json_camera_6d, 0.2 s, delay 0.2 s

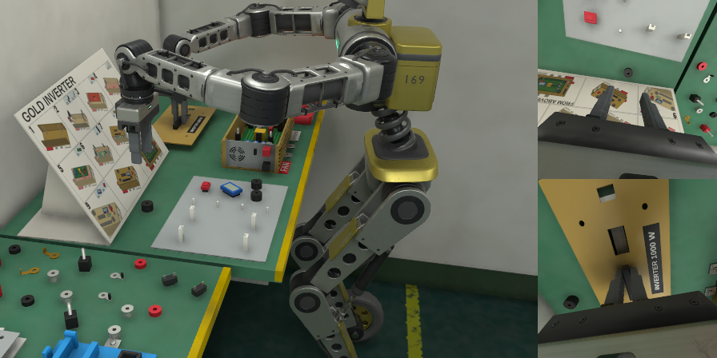R -254 -172 1719, -3 88 47, 98 11 -13, 13. L -271 -57 1283, -4 88 48, -20 46 -86, 46. Base. Camera 710, 3 -88 -48
{"right": {"position": [-0.254, -0.172, 1.719], "rotation": [0.170, -0.462, 0.871, 0.985, 0.111, -0.133], "gripper": 0.013}, "left": {"position": [-0.271, -0.057, 1.283], "rotation": [0.979, 0.128, -0.157, -0.200, 0.465, -0.863], "gripper": 0.046}, "base": [0.000, 0.000, 0.000]}

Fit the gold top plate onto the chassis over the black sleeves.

{"right": {"position": [-0.252, -0.225, 1.690], "rotation": [0.170, -0.462, 0.871, 0.985, 0.110, -0.134], "gripper": 0.000}, "left": {"position": [-0.271, -0.057, 1.283], "rotation": [0.979, 0.128, -0.157, -0.200, 0.465, -0.863], "gripper": 0.046}, "base": [0.000, 0.000, 0.000]}
